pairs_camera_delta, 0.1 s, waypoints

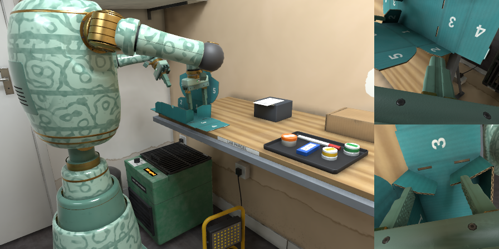R 46 -89 1235, 11 94 32, -81 27 -52, 70. L -98 -211 1481, 43 84 -33, -37 50 79, 0. Base. Camera 396, -5 -95 -31

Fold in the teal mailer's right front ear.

R: position x=-2 y=+6 z=+2 rotation rx=-0.9 ry=-0.1 rz=+2.0 | L: position x=+22 y=+24 z=+19 rotation rx=+0.1 ry=+0.5 rz=-0.3 | base forward=+0 left=+0 turn_left=+0.0
